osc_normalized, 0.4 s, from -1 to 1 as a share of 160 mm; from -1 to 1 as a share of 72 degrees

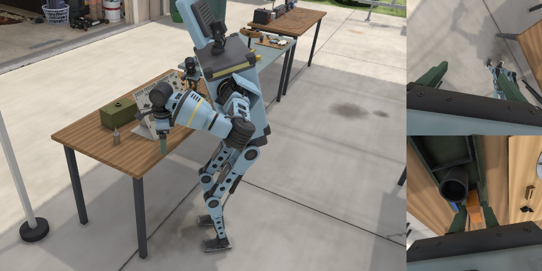R 84 -632 70, -18 -20 -96, 77 -63 -1, 33. L 380 476 382, 0 0 -100, 0 -100 0, 110. Base. Camera 443 1548 1134, -17 -81 -55, -98 17 5

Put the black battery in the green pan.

[0.269, 0.022, 0.235, -0.001, 0.002, -0.169, 0.40, 0.000, 0.000, 0.000, 0.000, 0.000, 0.000, -1.00, 0.000, 0.000, 0.000]
